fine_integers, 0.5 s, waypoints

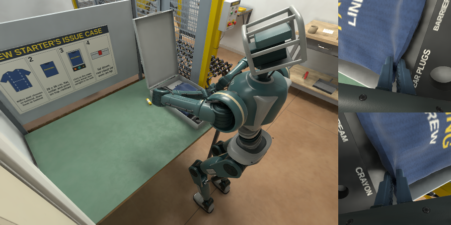R 365 -169 51, 40 -1 -92, 92 3 40, 8. L 354 41 51, 39 0 -92, -92 0 -39, 8. Base. Camera -188 756 907, 52 -49 -70, -67 -74 2
36518,-16895,5062,19643,20146,4059,758,35368,4139,5114,-20016,20028,-4089,803,0,0,0

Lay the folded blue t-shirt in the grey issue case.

36207,-16904,4863,19705,20175,4060,2158,35058,4120,4926,-20029,20042,-4012,2203,5,22,2
